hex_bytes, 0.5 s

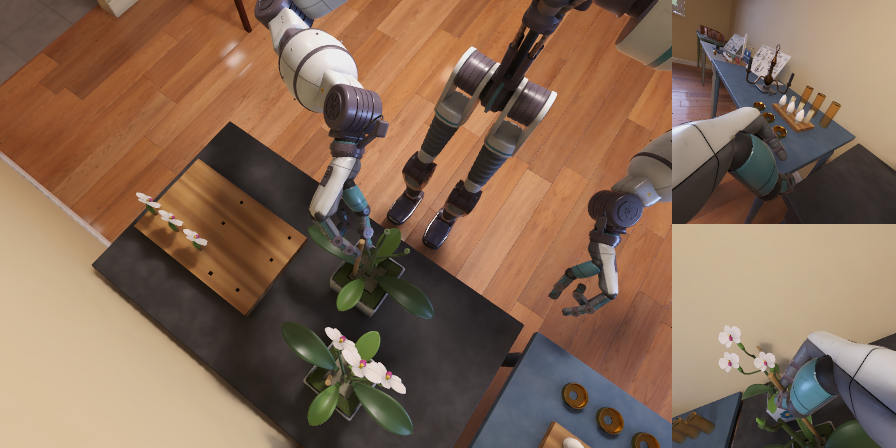R 42 748 209, 47 57 -68, -84 5 -54, 0, tips 21 44 153, 24 69 155, 9 55 79. L 561 1013 139, -66 62 -44, -55 1 84, 12, tips 21 -35 153, 23 -81 155, 9 -54 93. Base. Camera 1147, 0 95 32, 100 0 0

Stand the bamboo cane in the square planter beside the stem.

7C8805827800800800FFF800800800800800800800800800800800800800800800E70800800800800800800800800800800800800
